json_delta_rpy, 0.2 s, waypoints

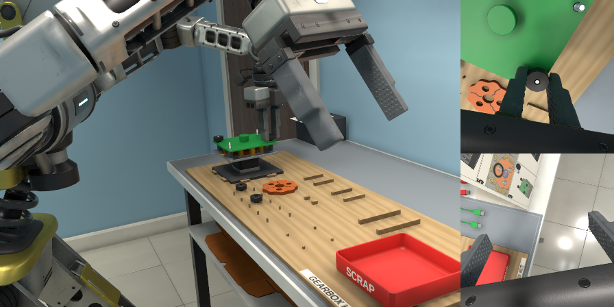R 470 -514 289, 37 -41 -83, -74 -67 0, 110. L 499 206 106, 0 0 -100, 86 51 0, 23. Base. Camera 328 -906 378, 6 96 -27, 99 -9 -8

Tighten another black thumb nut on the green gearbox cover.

{"right": {"position": {"x": -0.1, "y": -0.1, "z": 0.0}, "rotation": {"roll": 0.1, "pitch": 0.1, "yaw": 0.1}}, "left": {"position": {"x": -0.1, "y": 0.4, "z": -0.5}, "rotation": {"roll": 0.0, "pitch": 0.0, "yaw": -52.8}, "grip": 0.12}, "base": {"forward": 0.4, "left": 0.0, "turn_left": 0.0}}
